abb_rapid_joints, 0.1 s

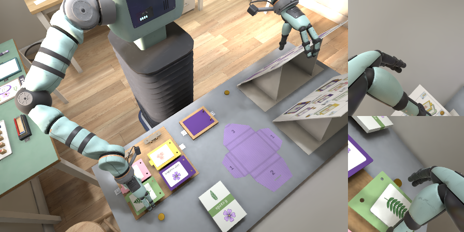R joints 38 67 -59 87 51 -39 59, 521 -382 71, 4 0 -100, 100 1 4, 81, tips 13 -16 100, 17 95 101, 4 95 102. L joints 45 57 -21 125 63 -93 75, 524 209 391, 43 -6 -90, -89 14 -43, 81, tips 13 10 103, 18 -89 104, 3 -89 105. Torso joints 312. Base. Camera 714 -304 819, -45 22 -86, 57 82 -9
T_ROB_R: MoveAbsJ [37.5,67.0,-58.6,87.5,51.2,-39.1,59.0], vmax, fine, tool0;
T_ROB_R: g_MoveTo 80.6;
T_ROB_R: Set_thumb [12.7,-16.1,100.2];
T_ROB_R: Set_index [17.4,94.5,100.9];
T_ROB_R: Set_middle [3.6,95.0,102.4];
T_ROB_L: MoveAbsJ [45.3,56.7,-21.3,125.1,62.7,-92.5,74.5], vmax, fine, tool0;
T_ROB_L: g_MoveTo 80.6;
T_ROB_L: Set_thumb [12.7,10.3,103.3];
T_ROB_L: Set_index [17.8,-89.0,104.3];
T_ROB_L: Set_middle [3.4,-89.5,105.3];
Set_torso [312.2];
Set_base [0.0,0.0,0.0];

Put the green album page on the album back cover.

T_ROB_R: MoveAbsJ [36.5,64.5,-58.5,85.0,48.7,-38.0,59.4], vmax, fine, tool0;
T_ROB_R: Set_thumb [12.6,-16.4,99.7];
T_ROB_R: Set_index [17.4,94.6,100.9];
T_ROB_R: Set_middle [3.6,94.9,101.9];
Set_base [0.2,0.2,0.0];
